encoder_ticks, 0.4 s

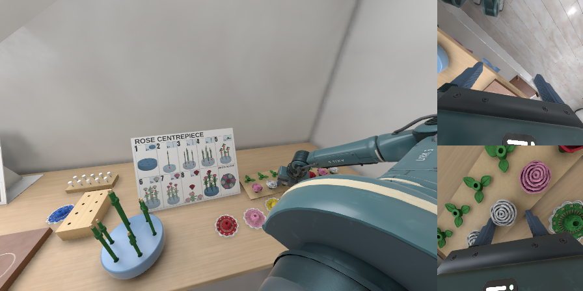R joints 51 112 -91 107 -112 39 74, 246 -633 21, 20 -30 -93, -88 -47 -4, 64. L joints 126 79 -109 124 -75 100 -134, 337 332 234, 0 0 -100, 0 100 0, 110. Torso joints 369. Base. Head -43 30. Camera 95 -60 522, 64 -59 -50, -68 -73 0
2627,3317,1018,3260,777,2497,2889,64,3487,2942,806,3461,1197,3183,521,110,369,0,0,2048,1561,2387

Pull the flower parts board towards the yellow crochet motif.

2627,3342,1062,3279,817,2547,2837,64,3487,2942,806,3461,1197,3183,521,110,369,0,0,2048,1562,2387
